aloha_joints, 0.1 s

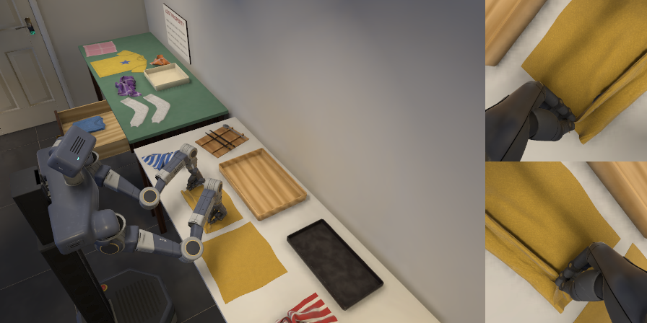R joints 21 68 -66 70 59 -101 32, 518 -112 828, -56 -8 -83, 82 12 -56, 0, tips 13 44 124, 22 45 124, 5 52 127, -10 43 56, -22 42 51. L joints -39 67 65 71 -58 -101 -31, 521 143 827, -56 8 -83, -82 11 56, 0, tips 14 -41 125, 21 -51 126, 3 -47 126, -13 -47 122, -27 -49 109. Torso joints 486. Base. Camera 112 -1120 2159, 38 65 -66, 87 -50 0
[-0.673, 1.175, 1.141, 1.233, -1.014, -1.764, -0.540, 0.00, 0.014, -0.041, 0.125, 0.021, -0.051, 0.126, 0.003, -0.047, 0.126, -0.013, -0.047, 0.122, -0.027, -0.049, 0.109, 0.368, 1.189, -1.152, 1.219, 1.030, -1.754, 0.559, 0.00, 0.013, 0.044, 0.124, 0.022, 0.045, 0.124, 0.005, 0.052, 0.127, -0.010, 0.043, 0.056, -0.022, 0.042, 0.051, 0.486, 0.000, 0.000, 0.000]

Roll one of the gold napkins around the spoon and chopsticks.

[-0.707, 1.151, 1.150, 1.311, -0.967, -1.719, -0.566, 0.00, 0.020, -0.078, 0.105, 0.019, -0.030, 0.116, 0.005, -0.037, 0.120, -0.013, -0.047, 0.122, -0.028, -0.049, 0.109, 0.406, 1.164, -1.163, 1.298, 0.981, -1.710, 0.583, 0.00, 0.020, 0.078, 0.105, 0.018, 0.031, 0.116, 0.005, 0.032, 0.115, -0.010, 0.043, 0.056, -0.021, 0.042, 0.051, 0.486, 0.000, 0.000, 0.000]
